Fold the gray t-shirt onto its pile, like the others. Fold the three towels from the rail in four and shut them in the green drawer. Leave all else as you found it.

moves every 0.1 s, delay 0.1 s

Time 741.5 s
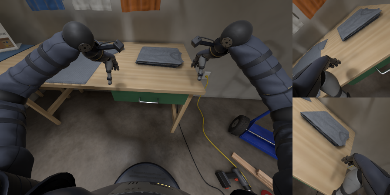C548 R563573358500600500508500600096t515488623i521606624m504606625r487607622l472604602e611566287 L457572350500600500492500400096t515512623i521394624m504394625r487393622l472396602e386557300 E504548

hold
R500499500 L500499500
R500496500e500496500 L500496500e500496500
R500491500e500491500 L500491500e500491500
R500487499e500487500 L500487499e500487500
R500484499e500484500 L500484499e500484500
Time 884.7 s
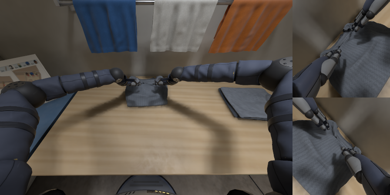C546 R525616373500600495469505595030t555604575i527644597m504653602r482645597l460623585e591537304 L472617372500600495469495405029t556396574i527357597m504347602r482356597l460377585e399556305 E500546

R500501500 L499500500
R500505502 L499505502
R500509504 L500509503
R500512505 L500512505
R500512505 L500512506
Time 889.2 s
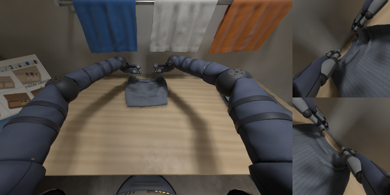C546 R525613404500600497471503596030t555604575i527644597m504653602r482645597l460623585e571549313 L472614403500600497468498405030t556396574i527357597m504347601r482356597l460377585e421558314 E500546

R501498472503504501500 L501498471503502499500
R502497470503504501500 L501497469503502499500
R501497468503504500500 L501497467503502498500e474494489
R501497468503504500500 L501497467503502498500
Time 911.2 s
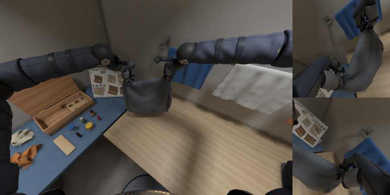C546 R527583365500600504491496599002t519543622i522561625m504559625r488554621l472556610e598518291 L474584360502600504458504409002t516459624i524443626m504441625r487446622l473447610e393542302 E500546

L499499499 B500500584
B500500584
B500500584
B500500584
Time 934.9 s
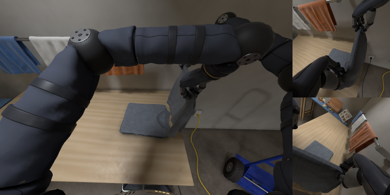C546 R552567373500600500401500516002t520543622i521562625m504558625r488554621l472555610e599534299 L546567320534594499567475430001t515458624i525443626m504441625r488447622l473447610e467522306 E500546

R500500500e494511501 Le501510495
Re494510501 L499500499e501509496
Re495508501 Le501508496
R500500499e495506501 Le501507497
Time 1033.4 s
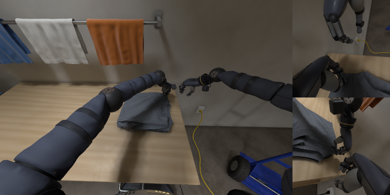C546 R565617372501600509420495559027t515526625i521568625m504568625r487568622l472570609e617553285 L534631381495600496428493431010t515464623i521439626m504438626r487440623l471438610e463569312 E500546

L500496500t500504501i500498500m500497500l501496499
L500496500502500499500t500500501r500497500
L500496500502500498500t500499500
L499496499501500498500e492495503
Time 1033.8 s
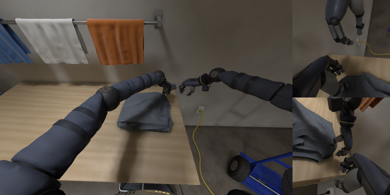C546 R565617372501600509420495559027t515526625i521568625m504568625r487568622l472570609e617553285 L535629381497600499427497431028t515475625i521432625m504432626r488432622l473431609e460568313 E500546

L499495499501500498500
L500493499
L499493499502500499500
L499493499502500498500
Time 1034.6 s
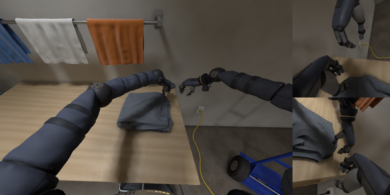C546 R565617372501600509420495559027t515526625i521568625m504568625r487568622l472570609e617553285 L534624381502600503428503431027t515474624i521433625m504433626r488432622l473430609e453565314 E500546

hold
hold
L494493497
L488486494499499501500
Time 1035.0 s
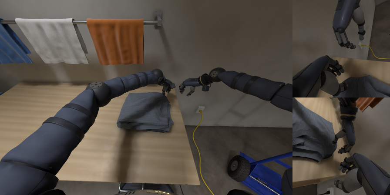C546 R565617372501600509420495559027t515526625i521568625m504568625r487568622l472570609e617553285 L534623380502600503428504431027t515474624i521433625m504433626r488432622l473430609e452565315 E500546

L484482493499498501500
L483481492499498500500
L482480491499498500500
L482480490499498501500e477483501
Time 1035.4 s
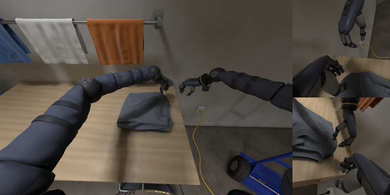C546 R565617372501600509420495559027t515526625i521568625m504568625r487568622l472570609e617553285 L528616378502600502429503430027t515474624i521433625m504433626r488432622l473430609e443560316 E500546

Re500499500 L480480490499498501500e477482500
L478480490499498501500
L477482489499498500500
L476487488498498501500
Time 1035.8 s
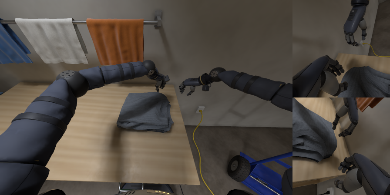C546 R565617372501600509420495559027t515526625i521568625m504568625r487568622l472570609e617553285 L519607373501600502431502427027t515474624i521433625m504433626r488432622l473430609e432553316 E500546

L474490488498497501500
L473494487
L472497486499498500500
L471498486500497500500e472493491
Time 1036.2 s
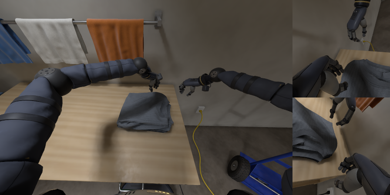C546 R565617372501600509420495559027t515526625i521568625m504568625r487568622l472570609e617553285 L508603368500600500434500425027t515474624i521433625m504433626r488432622l473430609e420550314 E500546

L469498486500497500500
L469498486499497500500
L468498485499497500500
L467498485500497501500
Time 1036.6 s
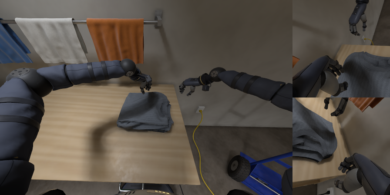C546 R565617372501600509420495559027t515526625i521568625m504568625r487568622l472570609e617553285 L495602362500600500438500422027t515474624i521433625m504433626r488432622l473430609e406547309 E500546

L467498485500497501500
L467499484499497500500
L466499484499498500500e471498479
L465499485500498500500e470497476
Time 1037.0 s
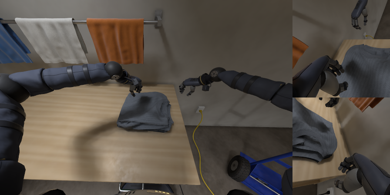C546 R565617372501600509420495559027t515526625i521568625m504568625r487568622l472570609e617553285 L480601355500600500441500419027t515474624i521433625m504433626r488432622l473430609e393548301 E500546

L465499485500497500500
L466499484499497500500
L466499484499497501500
L466499485500497501500
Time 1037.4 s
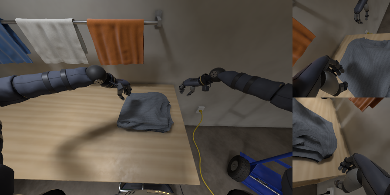C546 R565617372501600509420495559027t515526625i521568625m504568625r487568622l472570609e617553285 L465601348500600500445500417027t515474624i521433625m504433626r488432622l473430609e380548290 E500546

L466499486500497500500
L467499485
L468500485499498500500
L468500486499497500500
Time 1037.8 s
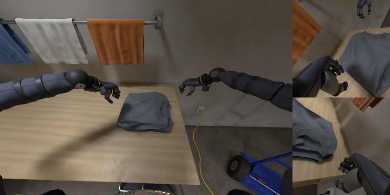C546 R565617372501600509420495559027t515526625i521568625m504568625r487568622l472570609e617553285 L450601342500600500448500415027t515474624i521433625m504433626r488432622l473430609e370549277 E500546

L469499487500497500500
L470499487500498500500
L471500487500498500500
L472500488499498501500
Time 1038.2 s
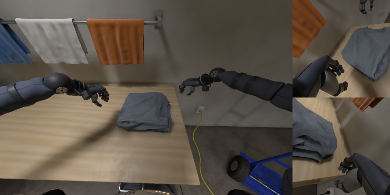C546 R565617372501600509420495559027t515526625i521568625m504568625r487568622l472570609e617553285 L437600336500600500451500413027t515474624i521433625m504433626r488432622l473430609e363551263 E500546

L474500489499498501500
L475500490500498500500
L476500490
L479500491500499500500
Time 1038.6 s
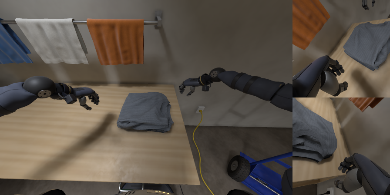C546 R565617372501600509420495559027t515526625i521568625m504568625r487568622l472570609e617553285 L425601331500600500454500411027t515474624i521433625m504433626r488432622l473430609e359552250 E500546

L488500495
L496500498
hold
hold
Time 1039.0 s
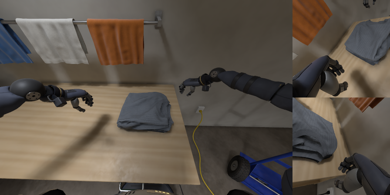C546 R565617372501600509420495559027t515526625i521568625m504568625r487568622l472570609e617553285 L419601329500600500455500411027t515474624i521433625m504433626r488432622l473430609e359553244 E500546

hold
hold
Lt504498500i500496501m500499500
Lt528485497i502477500m500488503r500494501l500499500
Lt547466485i504448491m500456502r498473502l497490500
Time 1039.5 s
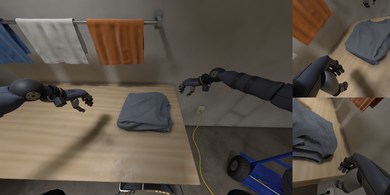C546 R565617372501600509420495559027t515526625i521568625m504568625r487568622l472570609e617553285 L419601329500600500455500411027t516474624i521432625m504432626r488432622l473430609e359553244 E500546

Lt547448469i505437478m500437492r496445493l492474495
Lt522441457i504451475m500431475r495435478l489460486
Lt495451461i502474480r497454478l491459479
Lt486471477i501489490l495472481
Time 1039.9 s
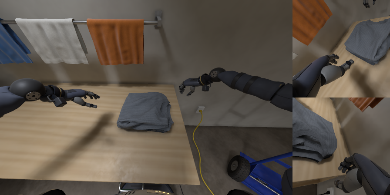C546 R565617372501600509420495559027t515526625i521568625m504568625r487568622l472570609e617553285 L419601329500600500455500411041t571425597i526369609m504370621r484381617l465406605e358553244 E500546

Lt489488491i500494494m501493492r500491491l498487489
Lt495496498i500497497r500495494l499496495
Rt504502500i500504501 Lt497499500
Rt528515497i501521501m500513504r500505501l500501500 Lm500499499r500498498l500499499
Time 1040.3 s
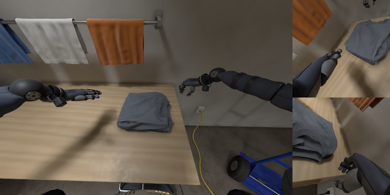C546 R565617372501600509420495559027t515526625i521568625m504568625r487568622l472570609e617553285 L419601329500600500455500411029t557397574i526357597m504348603r483357599l460378586e358553244 E500546

Rt547534484i503547493m499542503r498527502l496511499
Rt547551468i505565476m500571487r497555493l492526496
Rt521559457i504552474m500567476r496566478l489542484
Rt495550461i503525483m501541478r497546478l492538481
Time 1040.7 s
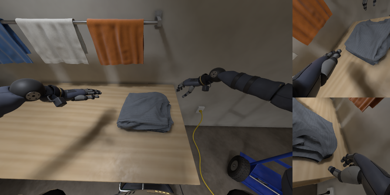C546 R565617372501600509420495559040t561555612i524612620m503608629r485595624l469581609e617553285 L419601329500600500455500411030t555396574i526356597m505347602r483355597l460377585e358553244 E500546

Rt490528477i501509492r499520485
Rt488512492i501505494m500508492r500506494
Rr500505494l499505494
R495500499500500501500l499504495 L506500499500501499500
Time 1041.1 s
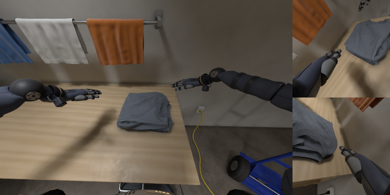C546 R565617372501600509420495559028t560602574i526641600m504650606r483640603l461619590e617553285 L419601329500600500455500411030t555396574i526356597m505347602r483355597l460377585e358553244 E500546

R485500498500500502500t498501500m500501499 L516501497501504498500
R476500497501499503500 L524502496502507498500
R472500497501498503500t501500500 L528503496503509497500
R471501497501498504500 L530505495503509497500
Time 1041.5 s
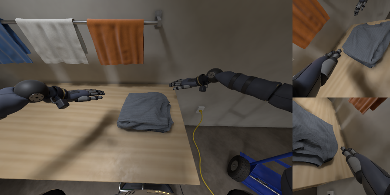C546 R559617371498600509419493559029t556604574i527643597m504654602r483644598l460622585e616553286 L425601328502600501450502413030t555396574i526356597m505347602r483355597l460377585e359553246 E500546

R471501496502498504500e495500507 L531506494503510496500
R470501496502498504500t499500500e494499508 L531508494504511496500e502499513
R470502496502498505500e494501509 L531510494504511496500e503499514
R469503496502498505500t498501500 L530512495504511495500e504502515
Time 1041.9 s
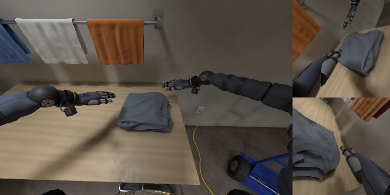C546 R546618370492599512418487556030t558603574i527643597m504653602r483645598l460622585e614554289 L439604325508600506438509422030t555396574i526356597m505347602r483355597l460377585e360553252 E500546

R471504497502498505500 L530514495504512495500e504504515
R473504497501498505500t498501500 L528515495504513495500e505504516
R475505497501498506500 L526517495504513495500e505505516
R478505497502498506500t501499500 L522518496504512495500
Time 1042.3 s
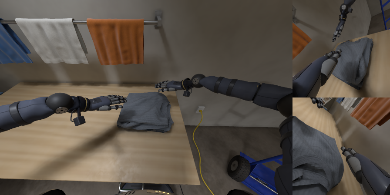C546 R533619368485598513418480553029t556604574i527643597m504653602r483645598l460622585e610555292 L452609323516598509425518436030t555396574i526356597m505347602r483355597l460377585e362554258 E500546

R481506497502498505500t500499500 L519519497504513495500
R484507498502497505500 L516519497504513495500
R487508499502497505500 L513520498504513495500
R491508499502498505500t500501500 L510520499504511496500
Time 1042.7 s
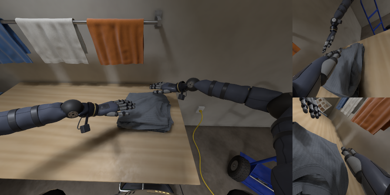C546 R524621368476596515418472549030t555603574i527643597m504653602r483645598l460622585e608560294 L461617322525596511416527453030t555396574i526356597m505347602r483355597l460377585e364557265 E500546

R494508499501499504500t499501500 L507520500504509496500
R496512499501499503500t500501500 L504521499503506497500
R497517500 L503522499501503499500
R498522500 L502523500
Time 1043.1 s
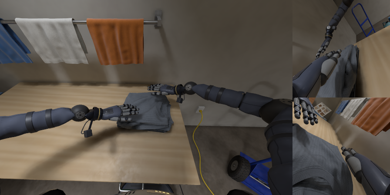C546 R520626367470594517418466547029t555604574i527643597m504653602r483645598l460622585e607567294 L465626322532594512412534466030t555396574i526356597m505347602r483355597l460377585e366562268 E500546

R498525500 L502523500
R498525500 L501523500e504507506
R499523500 L500521500e504509504
R500517500 L500515500
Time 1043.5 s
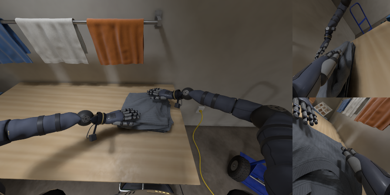C546 R520636367470594517418466547029t556604574i527643597m504653602r483645598l460622585e605575294 L466637321532594511412534467030t555396574i526356597m505347602r483355597l460377585e368567271 E500546

L500507499
R500501500
hold
hold
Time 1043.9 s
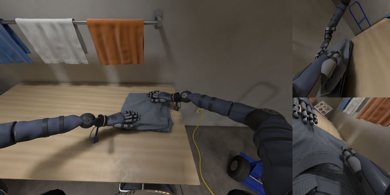C546 R520641367470594517419465547029t556604574i527643597m504653602r483645598l460622585e603579293 L466641321532594512412534467030t555396574i526356597m505347602r483355597l460377585e369570271 E500546

L500500500
R500502499 L500502500
R501505499 L500504500
R501506499 L500504500
R500505500 L500505499
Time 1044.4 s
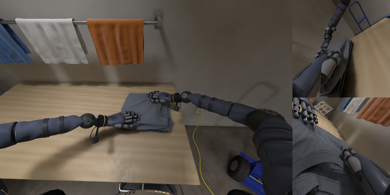C546 R520642367470594517419465547029t556604574i527643597m504653602r483645598l460622585e603579293 L466642322532594512412534467030t555396574i526356597m505347602r483355597l460377585e369570271 E500546

R501505500 L499505499
R501505500 L499505500
R501505499 L499505500
R500505499 L499504499
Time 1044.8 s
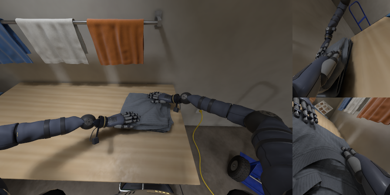C546 R520644367470594517419465547029t556604574i527643597m504654602r483645597l460622585e603581293 L465644321532594512412534467030t555396574i526356597m505347602r483355597l460377585e369572271 E500546

R501505500 L499504500
R501504500 L499504500
R500504500 L500504499
R500504499 L500504500
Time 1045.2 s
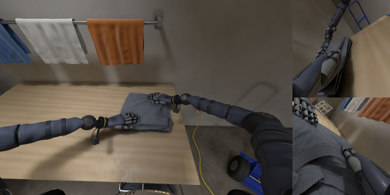C546 R520646367470594517419465547029t556604574i527643596m504654602r483645597l460622585e603583292 L465646321532594512412534467030t555396574i526356596m505347602r483355597l460377585e369573270 E500546

R501505499 L500503500i501501501
R501504500m501499501 L500502500
R500503500 L499503500i501502501
R500503500m501498501 L499503500
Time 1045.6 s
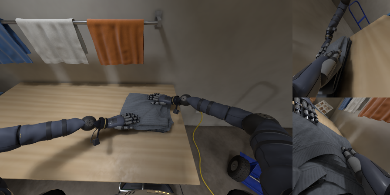C546 R520647367470594517419465546030t556604574i527643596m504654601r483645597l460623585e602584292 L465647321532594512412534467030t555396574i527356596m505346601r483355597l460377585e369574270 E500546

R500503500m500498502 L499503500m500501501
R501503500i500500501r499500500 L500503500
R501504500 L500503500i500501502
L499503500m499501502
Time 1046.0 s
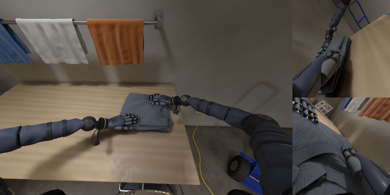C546 R520648367469594517419465546030t556604574i527644596m505654601r483645597l460623585e602585292 L465648321532594512412534467030t555396574i527356596m505346601r483355597l460377585e369575270 E500546

R500503500m500497503r500499501
Li500502503
Rm500497504 Lm500502503
hold
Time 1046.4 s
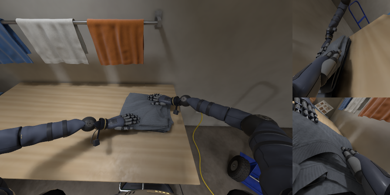C546 R520648367469594518419465546030t556604574i527644597m505654601r482645597l460623585e602585292 L465648321533594512412535467031t555396574i527356596m504346601r483355597l460377585e369575270 E500546

Rr500499502 Li500503503
Ri499499501m499496504 Lm500503503
R500501500 L500500501m500502502
R501493500m499496504 L499493500
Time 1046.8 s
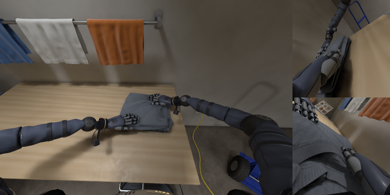C546 R520648367469593518419464546030t556604574i527644597m505654601r482645597l460623585e602585291 L465648321533594512412535467030t555396574i526357597m504346602r483355597l460377585e369576270 E500546

R501485500i500499501 L499484500
R502478500m500498503 L498477501
R502474500i501500500m500500501r500500499 L498475500i501500500m500500499
R502474500m500502498 L498475500i500498498m500499499
